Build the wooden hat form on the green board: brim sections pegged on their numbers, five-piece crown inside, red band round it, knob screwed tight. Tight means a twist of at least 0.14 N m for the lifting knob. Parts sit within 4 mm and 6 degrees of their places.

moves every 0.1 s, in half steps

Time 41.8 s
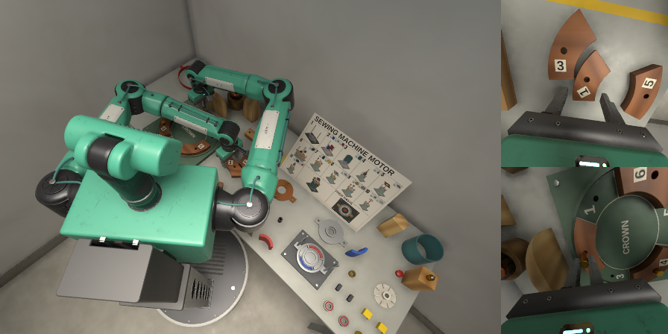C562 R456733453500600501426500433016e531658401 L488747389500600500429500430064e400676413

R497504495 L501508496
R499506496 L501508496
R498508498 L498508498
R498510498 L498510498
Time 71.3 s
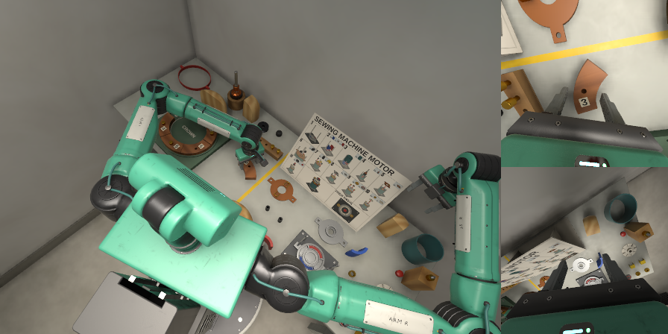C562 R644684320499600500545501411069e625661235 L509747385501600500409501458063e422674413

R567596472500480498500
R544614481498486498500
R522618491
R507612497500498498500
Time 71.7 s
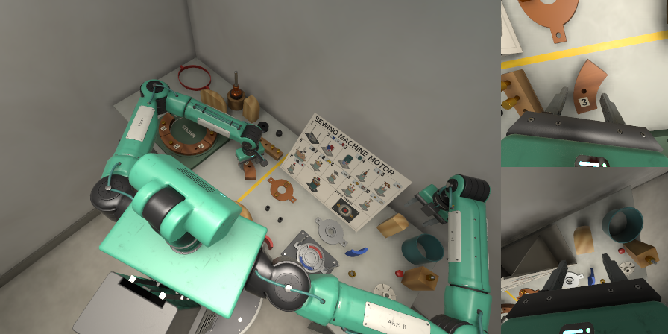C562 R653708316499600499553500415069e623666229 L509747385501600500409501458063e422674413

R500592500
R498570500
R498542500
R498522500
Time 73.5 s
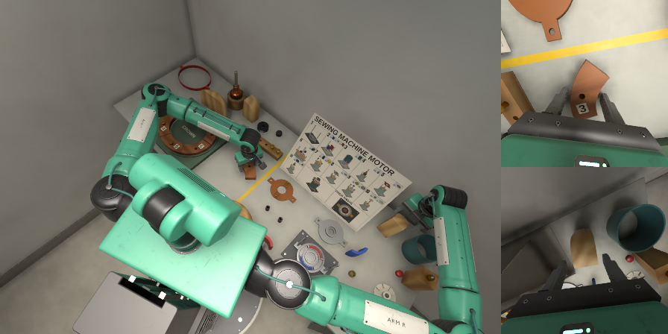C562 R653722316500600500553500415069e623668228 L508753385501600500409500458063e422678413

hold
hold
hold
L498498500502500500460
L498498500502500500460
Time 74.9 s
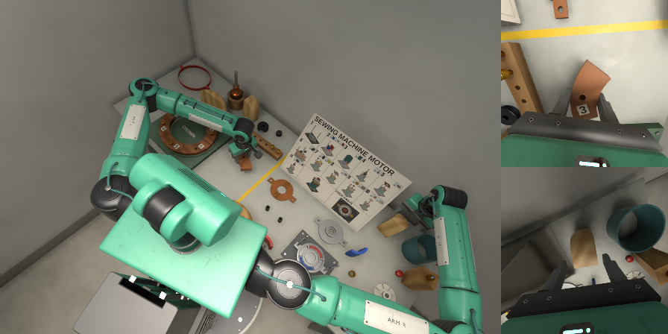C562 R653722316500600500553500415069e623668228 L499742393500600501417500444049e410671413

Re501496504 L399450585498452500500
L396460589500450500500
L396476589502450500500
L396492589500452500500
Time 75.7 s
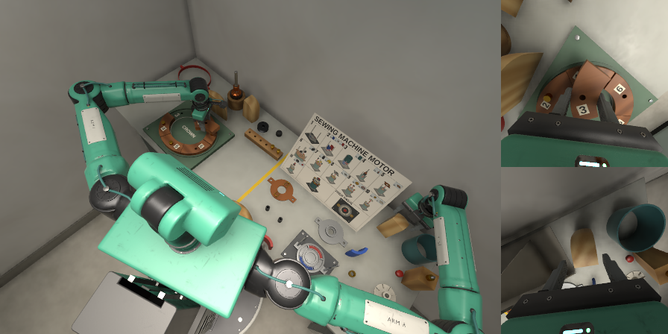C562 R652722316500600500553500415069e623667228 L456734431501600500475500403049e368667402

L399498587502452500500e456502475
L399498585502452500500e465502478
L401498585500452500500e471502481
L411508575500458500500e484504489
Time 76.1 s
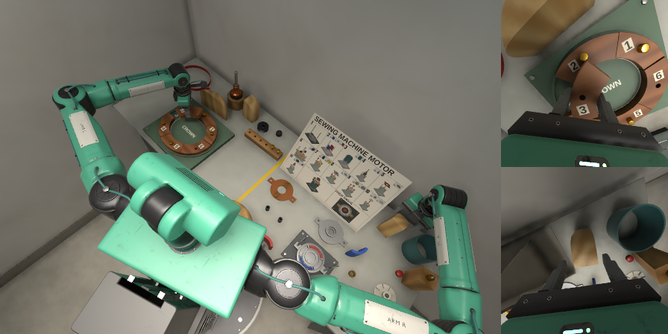C562 R652722316500600500553500415069e623667228 L435734450501600500511500401049e359667397

L430526559500466500500
L453534541502478500500
L472528522502488500500
L486516510502494500500
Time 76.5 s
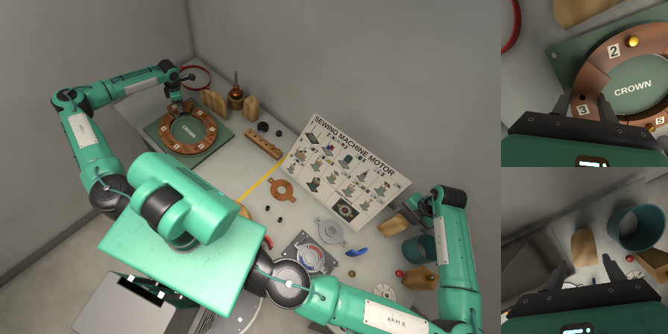C562 R652722316500600500553500415069e623667228 L424740460501600500529500404049e358670396

hold
hold
hold
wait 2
L502498498
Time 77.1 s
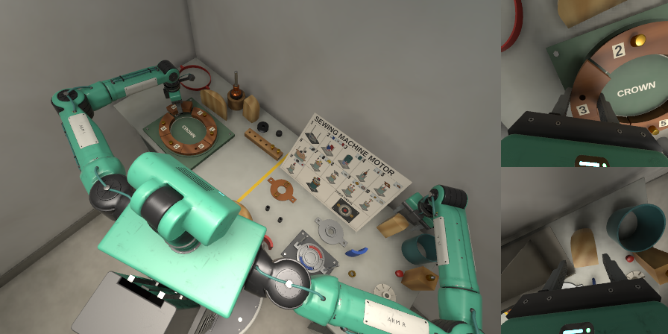C562 R652722316500600500553500415069e623667228 L423741460501600501530500405049e358670396

hold
hold
hold
hold
L500500498500498502500
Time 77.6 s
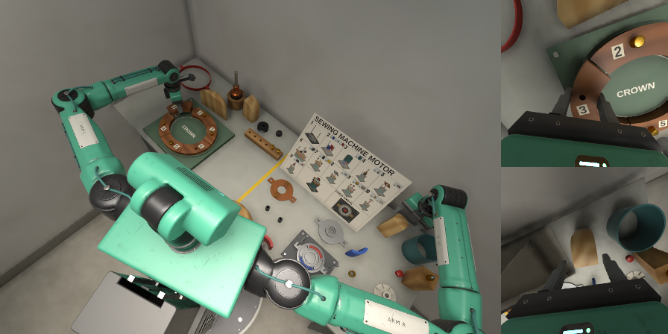C562 R652722316500600500553500415069e623667228 L424741460501600501530500405049e358670396

L500504498
L500506498
L498506500
L498506500
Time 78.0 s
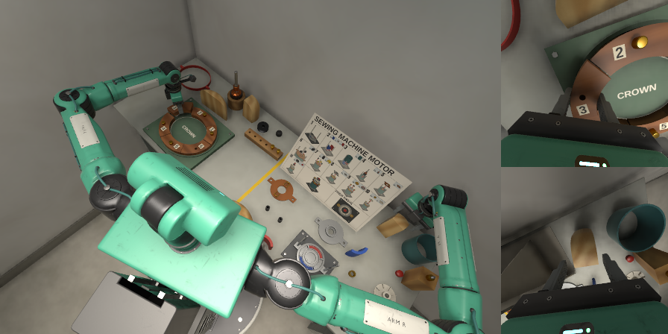C562 R652722316500600500553500415069e623667228 L424743460500600500531500405049e359670396

L498506498
L501506496
L501508494
L501508494
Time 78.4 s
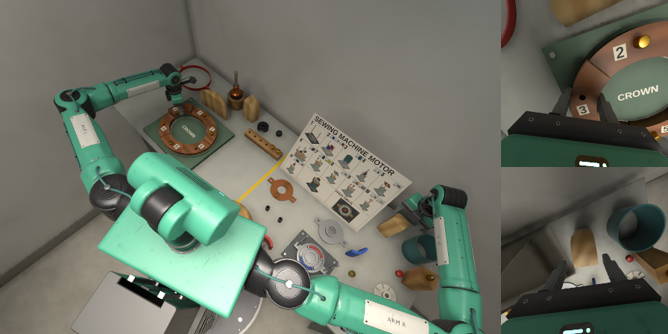C562 R652722316500600500553500415069e623667228 L424745460500600500530501405049e359671396

L499508494
L499508494
L499508494
L501508496
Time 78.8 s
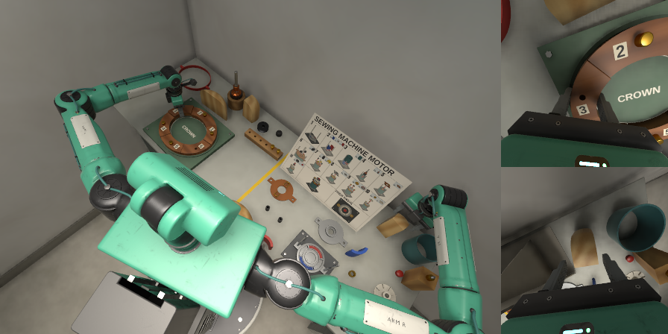C562 R652722316500600500553500415069e623667228 L424747459500600500530501405049e358672396

L500510498
L500510500
L498506500
hold
hold
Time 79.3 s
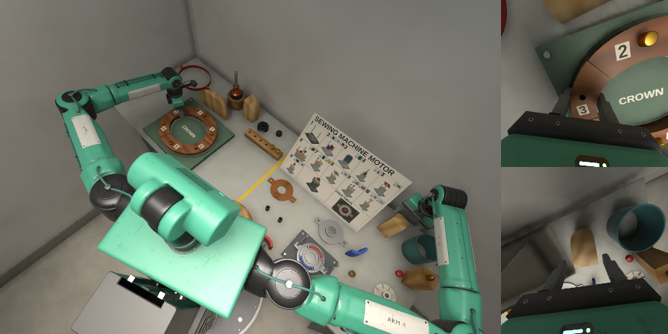C562 R652722316500600500553500415069e623667228 L425749459499600500530501405049e359673396

L498502500498500500512
hold
L500500498
hold
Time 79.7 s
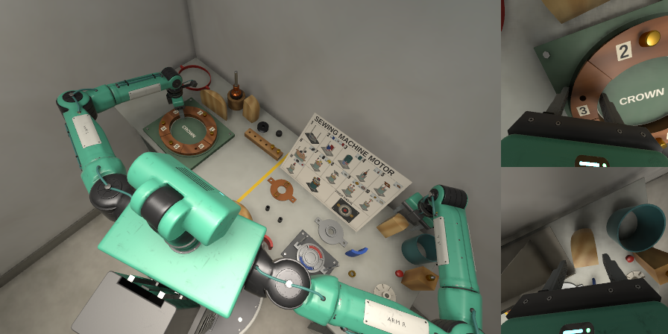C562 R652722316500600500553500415069e623667228 L425749459499600499530500405061e359673397

L498488498
L498470500
L500452498e498480500
L505442495502498500500
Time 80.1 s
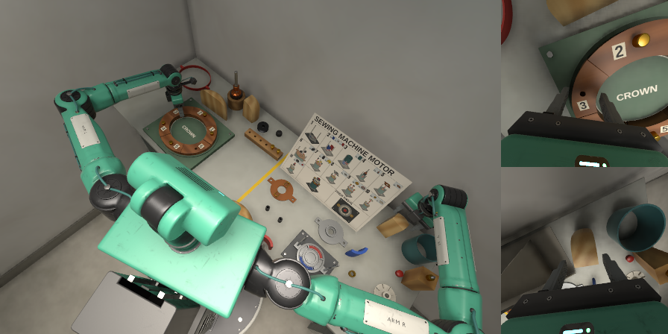C562 R652722316500600500553500415069e623667228 L425744459500600500530500405061e358671396

L524450488502490500500
L551474474500476500500
L581492461498464500500
L603500450498456500500e551498533
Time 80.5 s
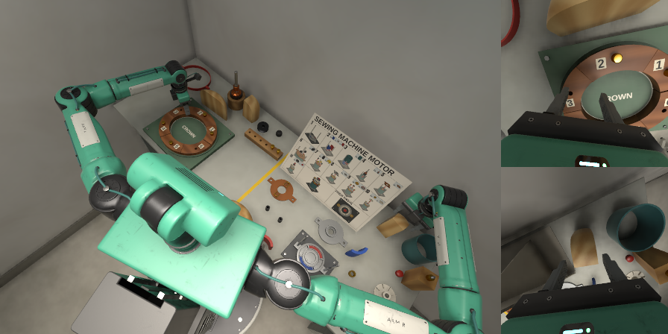C562 R652722316500600500553500415069e623667228 L435737454500600500545500411061e362669398

L614498446500450498500e561496536
L618498444500448498500e569498538
L619498442500448500500e577500537
L616498444500448500500e583502536
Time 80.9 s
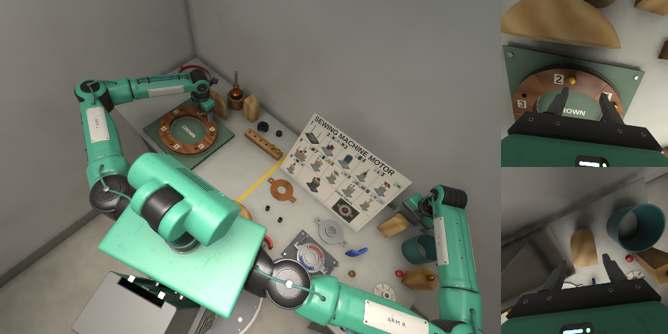C562 R652722316500600500553500415069e623668228 L460737442500600500575500433061e376668406

L616500444500448498500e588502533
L616500444500448498500
L616498444500448498500
L616498444498446498500
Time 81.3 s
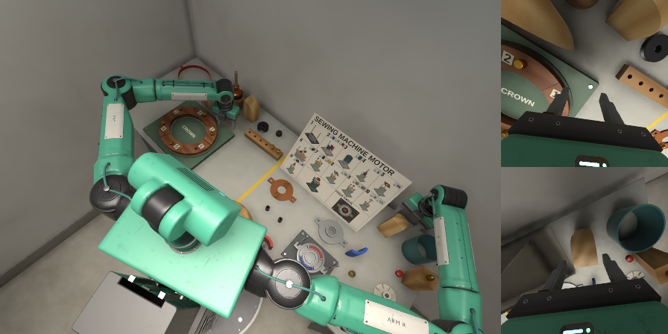C562 R652722316500600500553500415069e623667228 L486737430500600501594500466061e395669412

L616498444498446498500e609502516
Re501498504 L616498444500448500500
L616498444500448500500
L615498444500448498500
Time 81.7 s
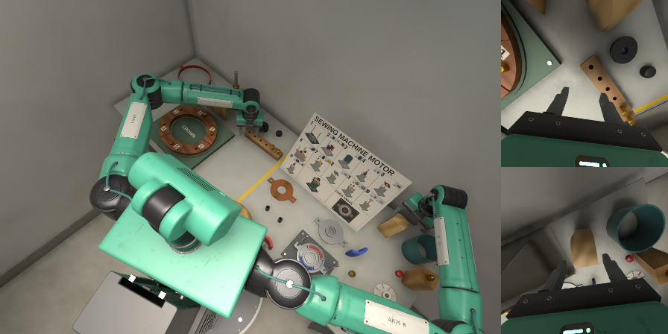C562 R653722316500600500553500415069e623667228 L511737418499600500600501505061e420669414

L612500445500450498500
L610498447500450498500
L599500453500456498500e599506478
Re501498504 L577502462502466498500e582502479
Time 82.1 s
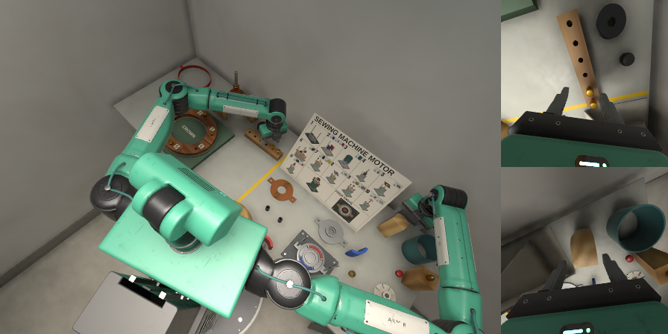C562 R653723316500600500553500415069e623668228 L535738407500600500592500539061e442671410

L553504474502476498500e558508481
L529504484500484498500e534508487
L511508492e519508493
hold
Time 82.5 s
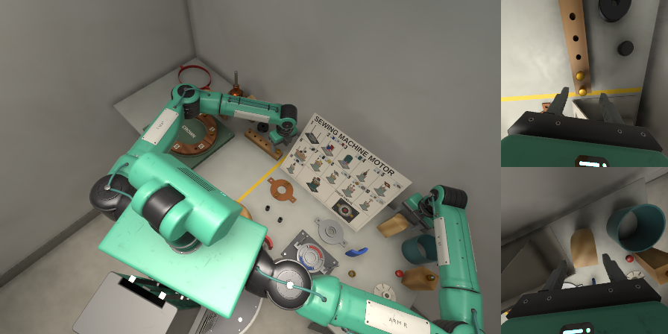C562 R652722316500600500553500415069e623667228 L543739403500600500586500551061e451672407

hold
hold
hold
hold
hold
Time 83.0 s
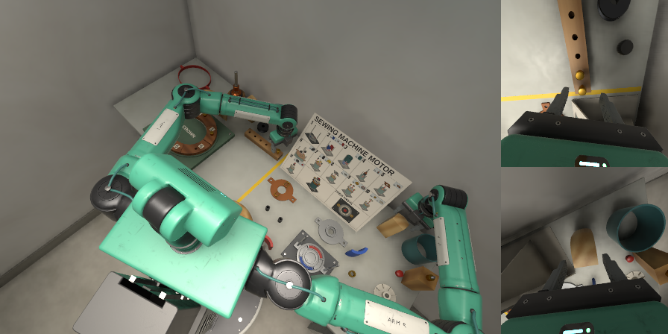C562 R652722316500600500553500415069e623668228 L543739403500600500586500551061e451672407

L494500499
hold
hold
hold
L497500495500500500472
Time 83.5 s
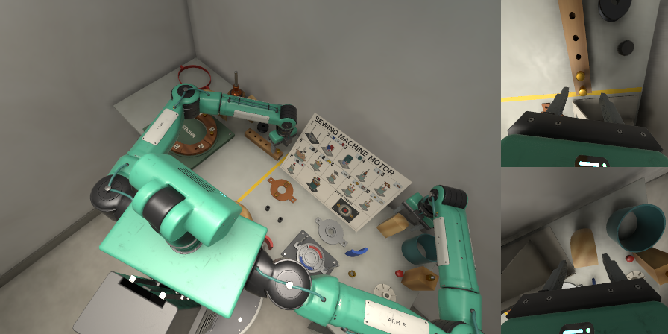C562 R652722316500600500553500415069e623668228 L543739403500600500586500551061e450672407

L497504491
L497512493
L498518498
L498520500
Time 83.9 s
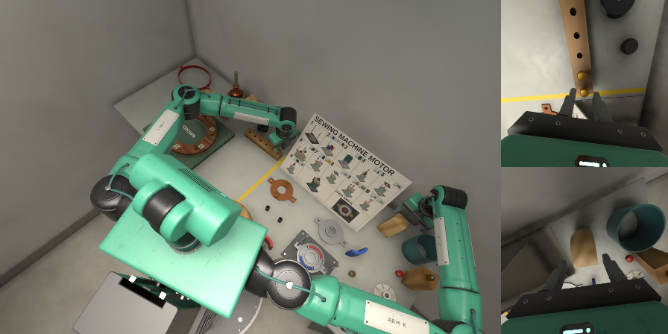C562 R652722316500600500553500415069e623668228 L543742402500600500586500551033e451673407

L496518499
L496510497
hold
hold
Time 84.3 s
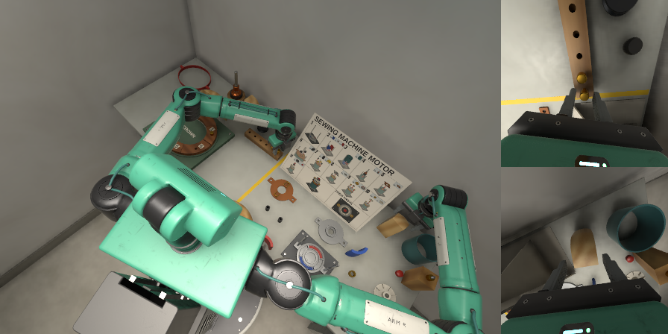C562 R652722316500600500553500415069e623668228 L543745402500600500586500551033e451675407

L498498500
L498498500500500500467
hold
hold
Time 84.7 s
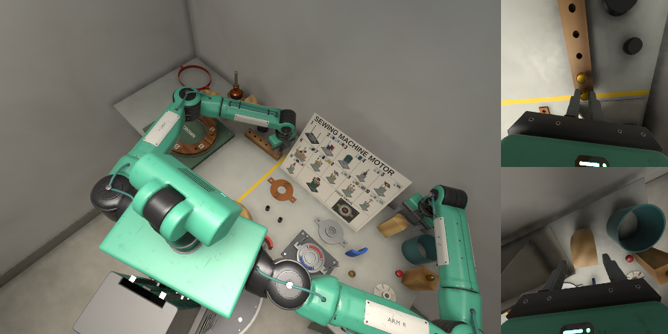C562 R653722316500600500553500415069e623668228 L543745402500600500586500551016e451675407

hold
L496496499
L496480499
L496458499
L494432499
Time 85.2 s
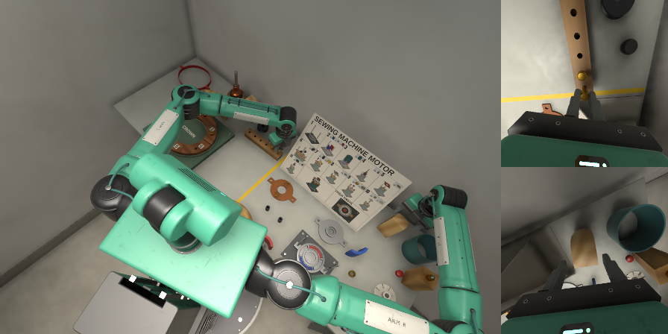C562 R653722316500600500553500415069e623668228 L542739402500600500586500551016e450673407

Re501498504 L486418498e489454504
L458434497
L429462501
L400484502
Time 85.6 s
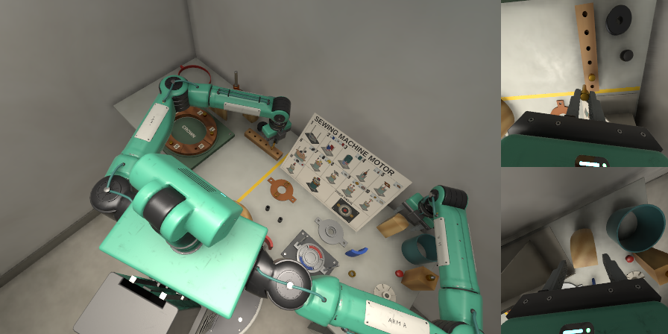C562 R653723316500600500553500415069e623667228 L532728402500600501586499551016e442666410

L384494501500502500500e399496520
L378498501e390492515
L378498501500502502500
L378500501500502502500
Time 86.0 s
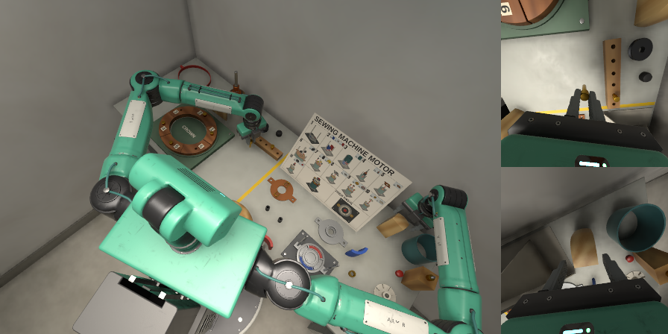C562 R652722316500600500553500415069e623668228 L507727403500600501587499549016e418664414

L376500502
L376500502498502500500e379502486
Re501494504 L376500500498504500500e380496476
L376500500
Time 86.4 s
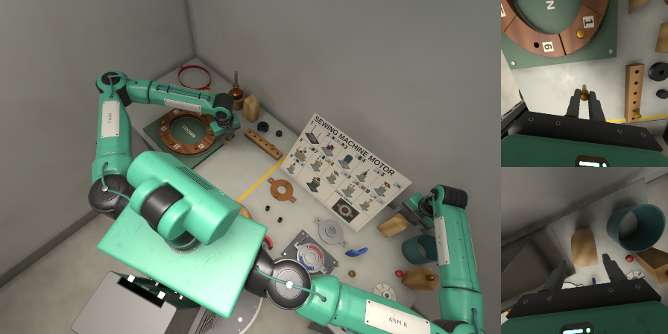C562 R652723316500600500553500415069e623666228 L481728403501600501588499548016e391664411

L378502501500502502500
L382502501
L387512500
L405520501
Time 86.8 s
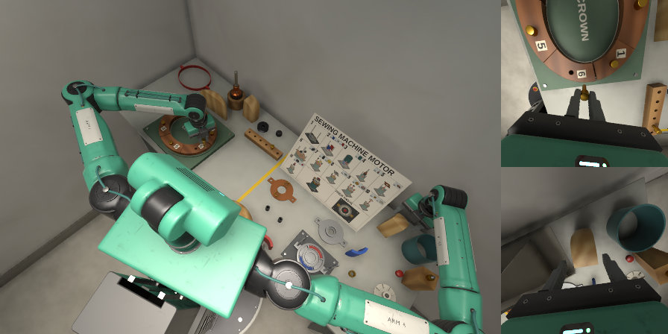C562 R652722316500600500553500415069e623667228 L457729404501600501588499547016e366666401

L429524501500502500500
L455520501
L476512500e484498489
L490504498
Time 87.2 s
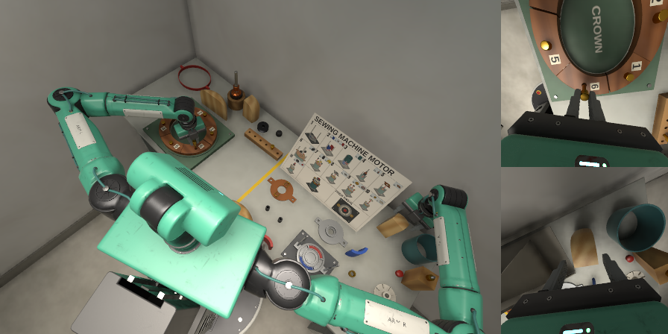C562 R652722316500600500553500415069e623667228 L448733404500600500589499546016e356668395

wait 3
L498498500
hold
L498500500498500500500
L498502500496500499500
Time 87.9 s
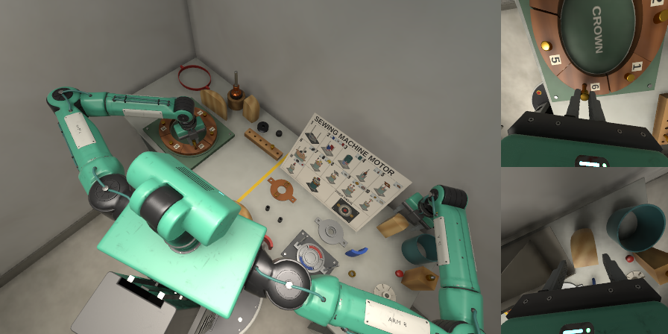C562 R652722316500600500553500415069e623666228 L448733404500600500589500546016e356667395

L500504500496500499500
L500506500
L498510498
L498510498
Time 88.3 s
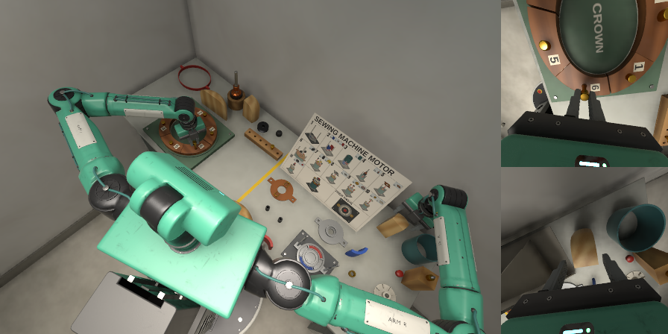C562 R652722316500600500553500415069e623666228 L449735404501600498589500546016e357668395

L498510500
L498510500
L498510500
L498510498
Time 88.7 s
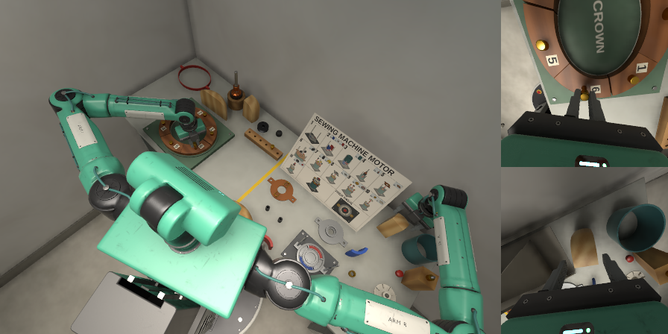C562 R652722316500600500553500415069e623666228 L449738404501600498589500546016e357669395

L498510498
L498510498
L498510500
L498510500
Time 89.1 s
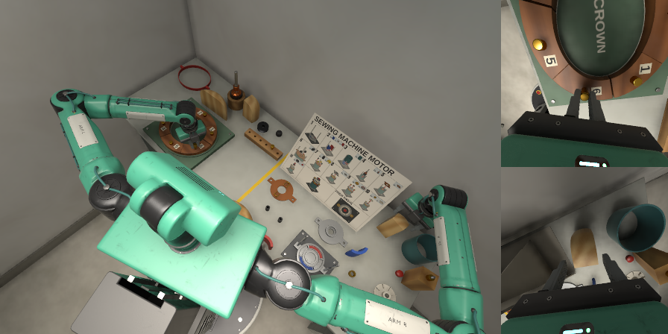C562 R652722316500600500553500415069e623666228 L449740404501600498589500546016e357670395

L498508500
L498508498
L498510498
L498510500
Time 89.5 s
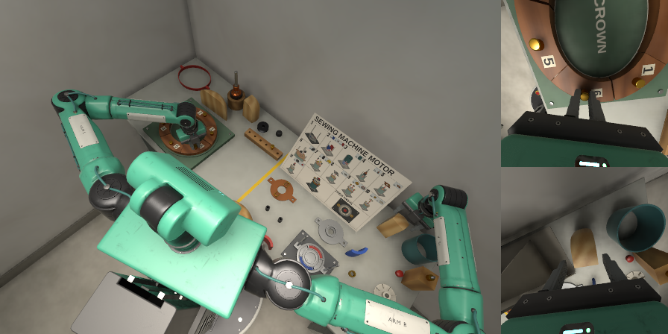C562 R652722316500600500553500415069e623666228 L449742404501600498589500546016e357671395

L496510499
L498510500
L498508500
hold
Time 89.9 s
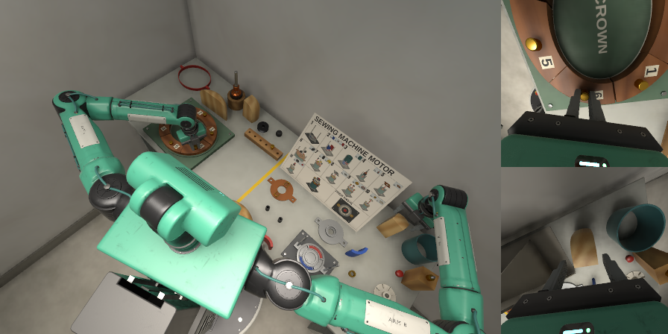C562 R652722316500600500553500415069e623666228 L449744404501600498589500546016e357672395

hold
L498500500
hold
hold
hold
L498498500
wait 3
L498498500500500500517
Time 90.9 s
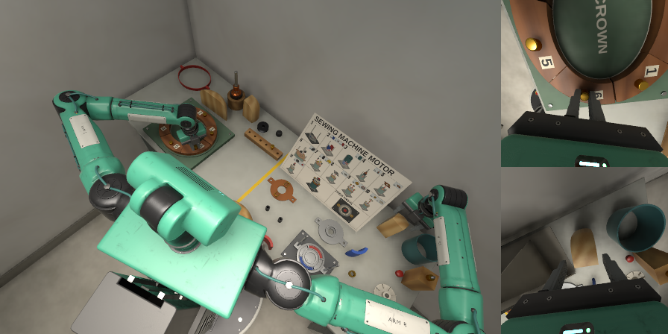C562 R652722316500600500553500415069e623666228 L449744404501600498589500546016e357672395

hold
hold
L498500498
hold
L498490498
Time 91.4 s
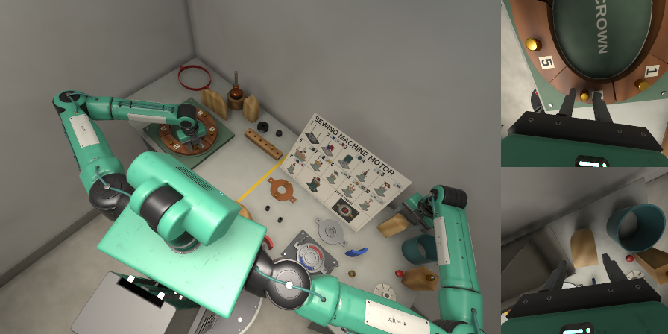C562 R652722316500600500553500415069e623666228 L449744404501600498589500546033e357672395

L498474500
L508466499
L525470498
L555480501
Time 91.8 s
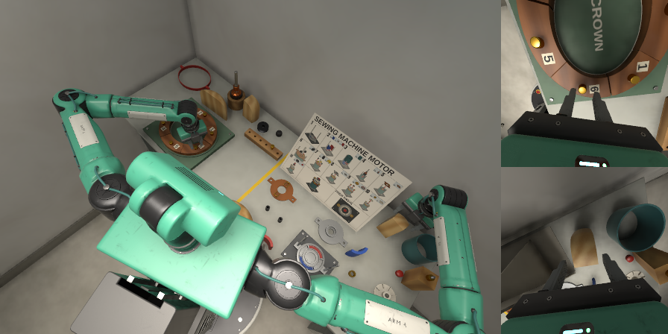C562 R652722316500600500553500415069e623666228 L451738404501600498589500546033e359670397

L584490506502498500500
L607498505e608502556
Re502500502 L617498505e617500553
L619498505500498498500e622502544
